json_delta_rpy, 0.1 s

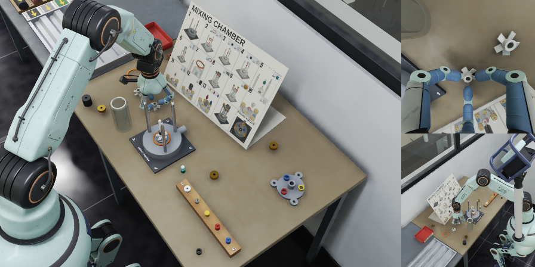R 439 255 17, -1 0 -100, 91 42 -1, 28, tips 0 -22 132, 19 11 133, -19 11 133. Base. Camera -9 -684 1235, 33 49 -81, 82 -57 -1

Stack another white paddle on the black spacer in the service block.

{"arm": {"position": {"x": 0.5, "y": 0.4, "z": -2.1}, "grip": 0.12}}
